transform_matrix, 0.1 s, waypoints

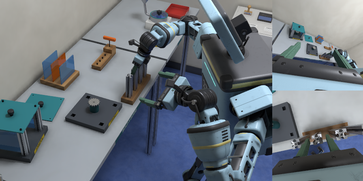R 355 -427 165, 27 -16 -95, -50 -87 0, 54. L 378 196 530, 61 -74 -29, -63 -68 39, 110. Base. Camera 578 1206 1325, -11 -78 -62, -99 11 3
right matrix: 0.823 -0.500 0.270 0.355 -0.476 -0.866 -0.155 -0.427 0.311 -0.001 -0.950 0.165; gripper: 0.054
left matrix: 0.483 -0.626 0.612 0.378 0.056 -0.676 -0.735 0.196 0.874 0.389 -0.291 0.530; gripper: 0.110
base: 0.000 0.000 0.000

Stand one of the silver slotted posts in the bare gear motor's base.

right matrix: 0.820 -0.501 0.278 0.361 -0.478 -0.865 -0.149 -0.430 0.315 -0.011 -0.949 0.147
left matrix: 0.483 -0.629 0.610 0.377 0.055 -0.673 -0.737 0.197 0.874 0.390 -0.290 0.530
